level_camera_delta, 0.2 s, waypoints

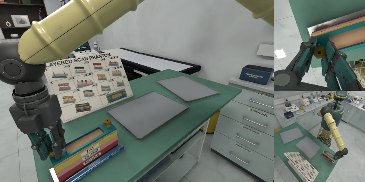R -234 302 275, 0 100 0, 99 0 16, 22. Camera 431, -1 44 90, 100 2 0

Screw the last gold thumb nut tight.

R501500501500552501490
